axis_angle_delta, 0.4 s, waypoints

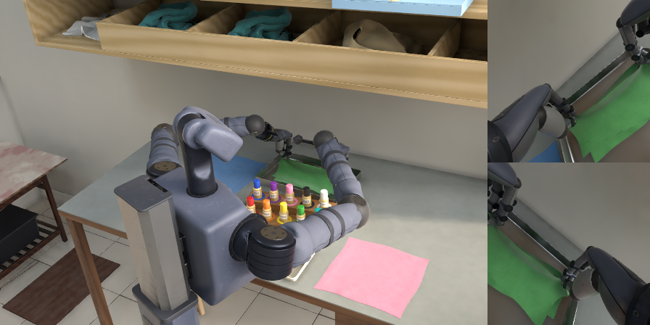R 673 124 77, 12 7 -99, 91 38 14, 0, tips 16 37 122, 22 44 123, 6 43 124, -10 43 56, -22 42 51. L 625 307 78, 14 -2 -99, -98 -11 -14, 0, tips 16 -36 123, 22 -48 125, 4 -51 122, -12 -47 122, -27 -49 110. Base. Camera -564 -994 1128, 52 68 -52, 76 -65 -10

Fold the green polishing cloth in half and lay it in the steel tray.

right position: 3.1 0.6 -3.5; rotation: 0.30 -0.96 0.00 5.4; thumb: 0.3 3.0 -1.5; index: -0.6 -1.4 -0.8; middle: -0.2 -1.4 -1.0; ring: 0.0 -0.1 0.0; little: 0.1 -0.1 0.1
left position: 3.1 0.6 -3.0; rotation: 0.23 -0.97 -0.01 5.2; thumb: 0.4 -3.2 -1.6; index: -0.4 2.2 -1.2; middle: 0.0 0.4 -0.2; ring: 0.0 0.0 0.0; little: 0.0 0.0 0.0
base: 0.0 0.0 0.0
